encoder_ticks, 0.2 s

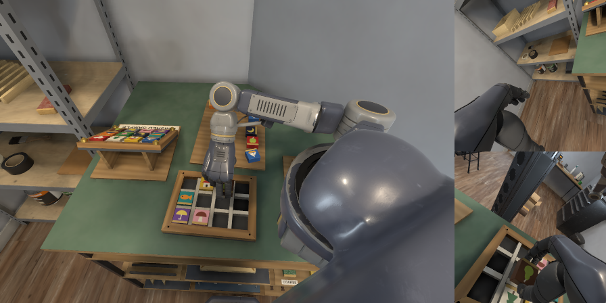R joints 74 76 -91 102 112 -98 -98, 321 -262 88, 1 -1 -100, -63 78 -1, 37, tips 15 19 124, 24 71 126, 6 71 125, -10 41 57, -22 42 52. L joints 88 63 -55 126 69 -99 20, 373 341 204, 0 0 -100, -100 0 0, 96, tips 15 12 123, 21 -106 124, 4 -106 125, -13 -107 122, -28 -104 102. Torso joints 582. Base. Head -43 49. Camera 90 -53 590, 48 -45 -76, -68 -73 0
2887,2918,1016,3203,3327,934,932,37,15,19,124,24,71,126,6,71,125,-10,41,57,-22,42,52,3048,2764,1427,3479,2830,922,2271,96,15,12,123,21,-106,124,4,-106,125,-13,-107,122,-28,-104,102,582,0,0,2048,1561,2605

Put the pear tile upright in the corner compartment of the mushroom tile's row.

2974,2899,970,3341,3311,951,959,22,16,31,123,23,65,125,6,65,124,-10,41,57,-21,42,51,3047,2765,1427,3478,2830,922,2272,96,15,12,123,21,-106,124,4,-106,125,-13,-107,122,-28,-104,102,581,0,0,2048,1563,2605
